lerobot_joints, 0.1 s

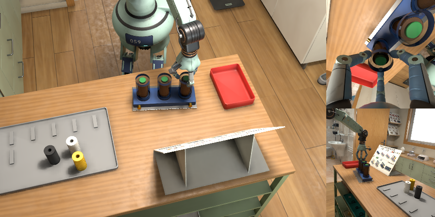R joints -30 25 86 -5 62 -169, 463 262 148, 0 0 -100, -94 -35 0, 51, tips 0 -32 146, 29 17 146, -30 17 146. Torso joints 269. Base. Camera 1392 249 1276, -56 -5 -83, -10 99 1
{"j1.pos": -29.7, "j2.pos": 25.2, "j3.pos": 85.6, "j4.pos": -4.8, "j5.pos": 62.1, "j6.pos": -168.9, "grip.pos": 36, "thumb_x.pos": 0.0, "thumb_y.pos": -32.5, "thumb_z.pos": 146.3, "index_x.pos": 28.7, "index_y.pos": 16.7, "index_z.pos": 146.4, "middle_x.pos": -29.7, "middle_y.pos": 17.5, "middle_z.pos": 146.5, "t1.pos": 268.7, "forward.pos": 0.0, "left.pos": 0.0, "turn_left.pos": 0.0}

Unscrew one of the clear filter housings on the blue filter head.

{"j1.pos": -29.6, "j2.pos": 25.0, "j3.pos": 85.7, "j4.pos": -4.7, "j5.pos": 62.2, "j6.pos": -166.0, "grip.pos": 33, "thumb_x.pos": 0.0, "thumb_y.pos": -34.5, "thumb_z.pos": 146.3, "index_x.pos": 29.7, "index_y.pos": 17.7, "index_z.pos": 146.4, "middle_x.pos": -30.7, "middle_y.pos": 18.5, "middle_z.pos": 146.5, "t1.pos": 268.7, "forward.pos": 0.0, "left.pos": 0.0, "turn_left.pos": 0.0}
